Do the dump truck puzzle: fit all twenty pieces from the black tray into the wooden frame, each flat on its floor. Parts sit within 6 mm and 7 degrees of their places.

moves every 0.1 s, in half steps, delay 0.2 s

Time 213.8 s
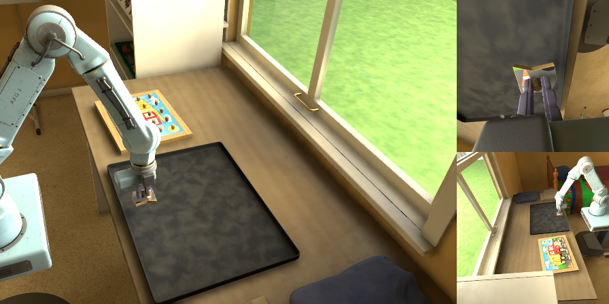C537 R456712479500600500413500451013e412592475

R461500601500462500500
R461500601500462500500
R459500600502462501500
R459500600502464501500
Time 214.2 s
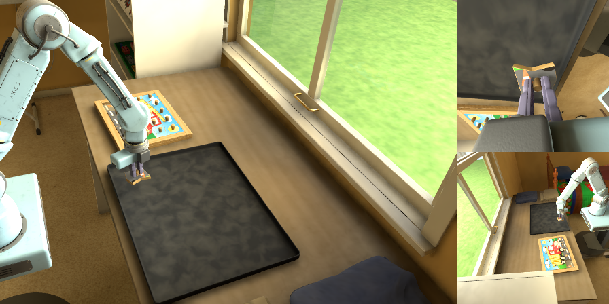C537 R448711501500600500430500428013e404592484

R459500600500464500500
R459500602500462500500
R459500600500462500500
R461500601500462500500
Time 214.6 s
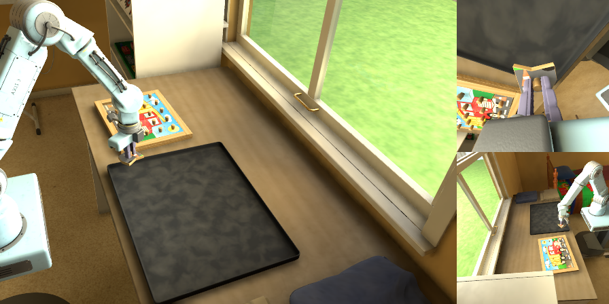C537 R437711526500600500456500410013e397595496

R461500601502462501500
R459500600502462501500
R459500602500462500500
R459500600500462500500
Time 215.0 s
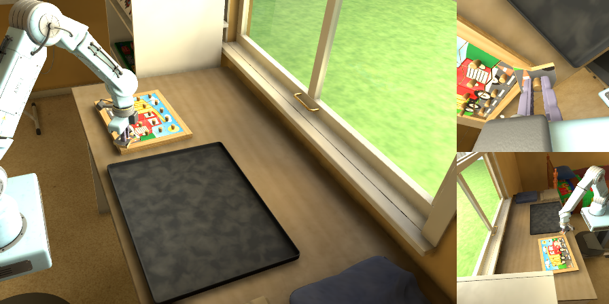C537 R430711546500600500481500402013e394599502

R459500600502462501500
R460500597502464501500
R459500600500462500500
R459500600500462500500
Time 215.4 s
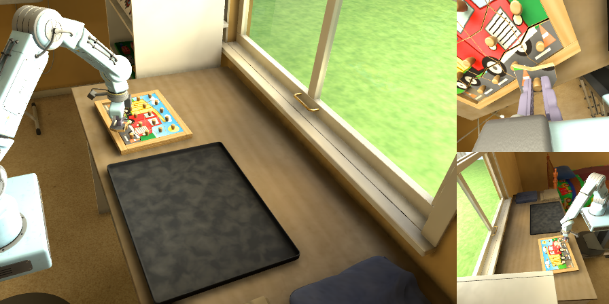C537 R421711568499600500510500400013e390606512

R459500600502462501500
R460500598502462501500
R462504599501464498500
R462508599501468498500
